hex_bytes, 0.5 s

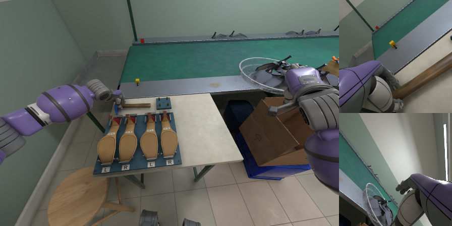R 421 256 330, 52 71 47, 7 -58 81, 96, tips 15 -12 123, 21 106 124, 4 106 125, -12 98 123. L -287 490 472, -2 100 0, 5 0 -100, 19, tips 15 -28 124, 25 -62 126, 6 -63 125, -10 -41 57. Base. Head 10 50. Camera 510, 0 77 64, 100 0 0

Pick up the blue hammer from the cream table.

94E81D7B68848AC81B2937FE8868137F674381480175E8007FF7B87EC7FB8026EC800800800F30800800800800800800800800800800800800800800800800800
